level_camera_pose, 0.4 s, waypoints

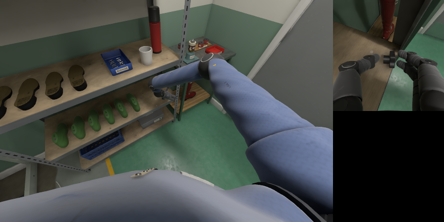R 46 839 776, 42 73 53, 79 -1 -62, 46, tips 0 -35 177, 15 34 178, -15 34 178. Base. Camera 1397, 0 82 58, 100 0 0
R511710444542573553579499438046t500500500i500500500m500500500 B500500500

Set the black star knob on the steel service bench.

R511710443542573553579499438040t500506500i500495500m500494500 B501500500
